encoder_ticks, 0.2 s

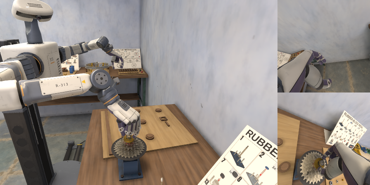R joints 95 82 -96 111 60 -68 59, 526 -451 163, -2 1 -100, 91 -41 -2, 16, tips 15 25 124, 15 68 125, 7 43 68, -10 41 62, -22 40 55. L joints 91 79 -76 129 62 -93 77, 466 361 237, 1 -1 -100, -86 -50 -1, 55, tips 15 -12 124, 24 -82 125, 7 -82 125, -10 -40 66, -21 -39 59. Torso joints 681. Base. Camera 513 -963 526, 9 93 -36, 100 -9 0
3134,2980,953,3306,2732,1270,2718,16,15,25,124,15,68,125,7,43,68,-10,41,62,-22,40,55,3078,2947,1180,3517,2759,992,2923,55,15,-12,124,24,-82,125,7,-82,125,-10,-40,66,-21,-39,59,681,0,0,2048

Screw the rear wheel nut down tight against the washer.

3119,3022,970,3256,2916,1425,2325,14,15,26,124,15,67,125,7,43,73,-10,40,65,-21,40,58,3078,2946,1180,3517,2758,992,2923,56,15,-12,124,24,-82,125,7,-82,125,-10,-40,66,-21,-40,59,681,0,0,2048
